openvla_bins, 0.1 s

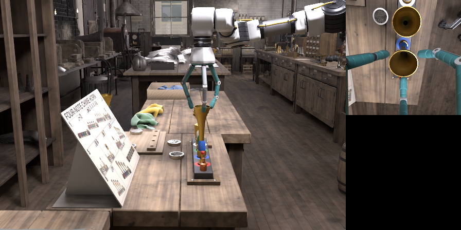R 100 -29 1307, 1 98 21, 89 9 -45, 63, tips 0 -38 199, 33 19 199, -33 19 199. Base. Camera 471, -1 -98 -22

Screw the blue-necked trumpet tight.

128 128 129 128 83 118 93 128 128 128 128 128 128 128 128 128 128 128 128
